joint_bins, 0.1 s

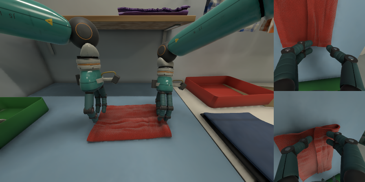R joints 93 28 -109 58 -50 74 33, 470 -94 36, -38 8 -92, -93 -5 37, 36, tips 0 -27 146, 12 26 146, -12 26 147. L joints 81 47 -81 92 -87 80 -116, 438 133 73, -16 -1 -99, -99 -5 16, 36, tips 0 27 146, 12 -26 147, -12 -26 147. Torso joints 486. Base. Head 0 29. Camera 199 0 289, 88 0 -48, 0 -100 0

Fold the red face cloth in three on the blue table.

129 129 127 131 126 125 130 74 128 128 128 128 128 128 128 128 128 129 125 128 119 127 128 123 73 128 128 128 128 128 128 128 128 128 128 128 128 128 128 128
